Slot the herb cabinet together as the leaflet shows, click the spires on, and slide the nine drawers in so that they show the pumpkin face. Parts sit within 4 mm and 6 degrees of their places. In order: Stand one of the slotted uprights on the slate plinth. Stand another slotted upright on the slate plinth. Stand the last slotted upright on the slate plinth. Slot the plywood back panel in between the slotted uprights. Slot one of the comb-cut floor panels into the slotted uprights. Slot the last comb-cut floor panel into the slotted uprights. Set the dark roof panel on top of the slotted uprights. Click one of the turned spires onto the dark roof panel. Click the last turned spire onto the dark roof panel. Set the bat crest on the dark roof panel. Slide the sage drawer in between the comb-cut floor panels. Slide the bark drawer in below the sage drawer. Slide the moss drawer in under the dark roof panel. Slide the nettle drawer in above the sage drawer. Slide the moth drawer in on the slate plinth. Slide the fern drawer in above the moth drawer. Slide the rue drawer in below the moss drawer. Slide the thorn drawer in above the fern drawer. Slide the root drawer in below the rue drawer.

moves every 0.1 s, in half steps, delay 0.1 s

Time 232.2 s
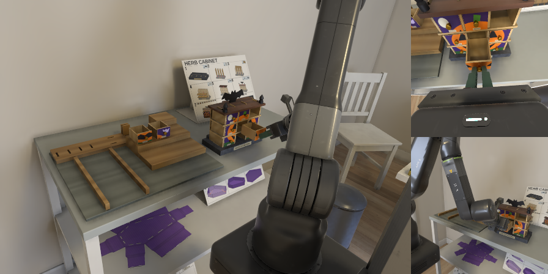C527 R559615485452564560578500562010e573492424

R489502508
R482506518
R477504524502502501500
R478502527
R471500535
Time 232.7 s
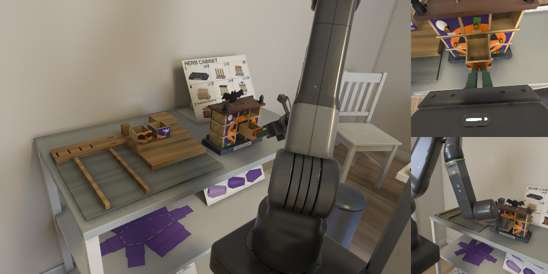C527 R556616489452564561579500562010e570493427

R465500543
R459500546
R461500546
R469500536
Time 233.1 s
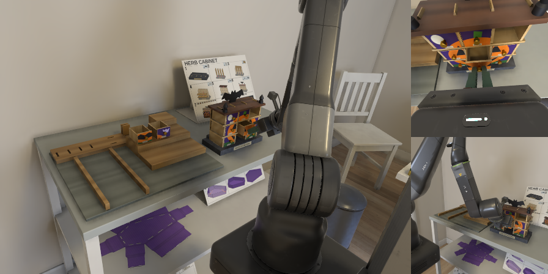C527 R549616498453564561579500562010e564495431

R479498525
R487498512500500500500
R496498503
hold
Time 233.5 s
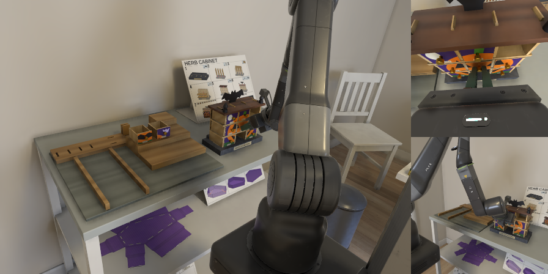C527 R544617504453564561579500562010e561497433

hold
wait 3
R502498496
hold
hold
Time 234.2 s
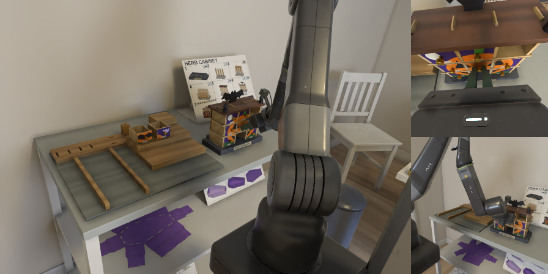C527 R545617504453564561579500562010e561497433

hold
R498498499500500500516
hold
hold
hold
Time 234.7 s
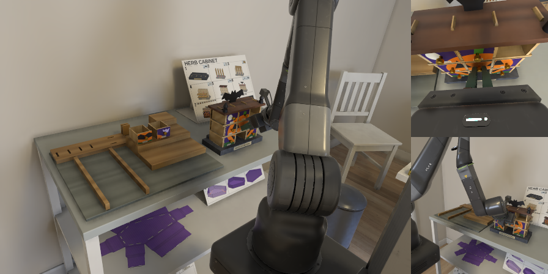C527 R545617504452564561579500562010e561497433

hold
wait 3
R510486485
R515476474
R510474467
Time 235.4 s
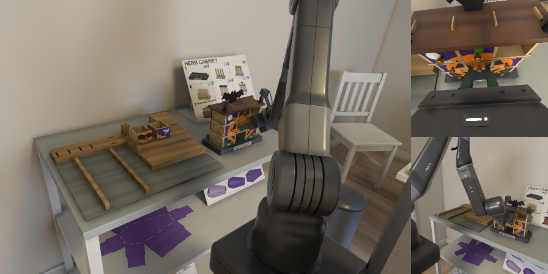C527 R545616503452564561579500562026e561496432

R495482466500500500526
R475490461
R454496453
R434498440
